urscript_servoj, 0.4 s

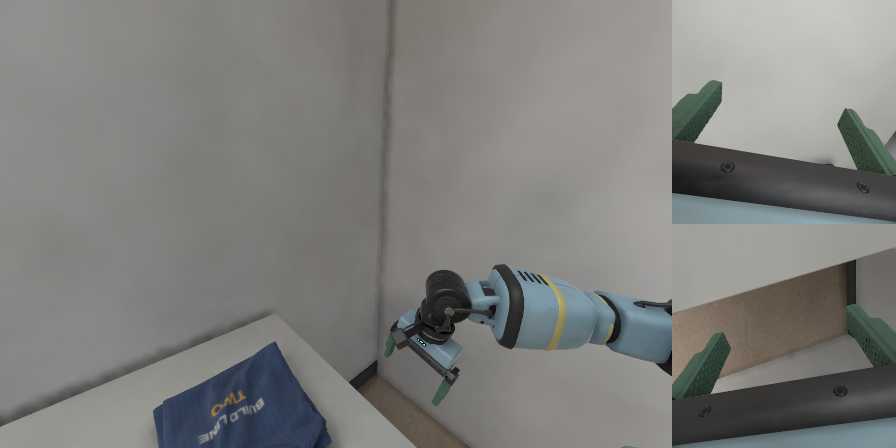R joints 82 96 -53 126 -93 77 -60, 397 -451 963, 26 1 -97, 97 2 26, 109. L joints 100 68 -53 121 85 -102 -41, 459 344 1037, 26 -1 -97, 97 1 26, 110. Torso joints 410. Base. Head -40 12. Camera 183 -60 1371, 75 -63 -20, -64 -76 0
servoj([1.4232, 1.6723, -0.9288, 2.1905, -1.6255, 1.3391, -1.0400]) # right
rq_move(2) # right
servoj([1.7519, 1.1856, -0.9239, 2.1131, 1.4781, -1.7869, -0.7071]) # left
rq_move(1) # left
set_torso([0.410])
set_base([0.000, 0.000, 0.0000])
set_head([-0.7007, 0.2018])

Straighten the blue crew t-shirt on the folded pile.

servoj([1.4232, 1.6715, -0.9285, 2.1904, -1.6260, 1.3399, -1.0393]) # right
set_base([0.009, -0.021, 0.0000])
set_head([-0.6992, 0.2028])
